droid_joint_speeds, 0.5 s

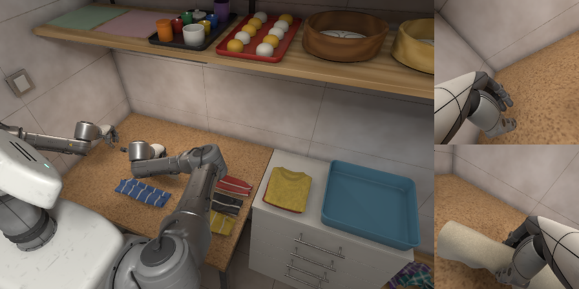R joints 78 6 -97 81 36 -70 117, 629 205 893, 3 15 -99, 100 -7 2, 22, tips 14 20 134, 26 60 136, 6 56 135, -11 60 130. L joints 57 77 -93 100 21 -40 99, 669 470 906, 9 3 -100, -95 -29 -10, 22, tips 15 -32 134, 26 -70 135, 6 -70 135, -11 -44 71. Torso joints 794. Base. Camera -40 -410 1806, 66 29 -69, 35 -93 -5

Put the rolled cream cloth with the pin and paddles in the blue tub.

[0.07, 0.07, 0.01, 0.11, 0.04, -0.04, 0.02, 0.94, 0.000, 0.000, 0.000, 0.000, 0.000, 0.000, 0.000, 0.000, 0.000, 0.000, 0.000, 0.000, 0.00, 0.00, 0.00, 0.01, 0.00, 0.00, 0.00, 0.79, 0.000, 0.000, 0.000, 0.000, 0.000, 0.000, 0.000, 0.000, 0.000, 0.000, 0.000, 0.000, -0.002, 0.000, 0.000, 0.000]
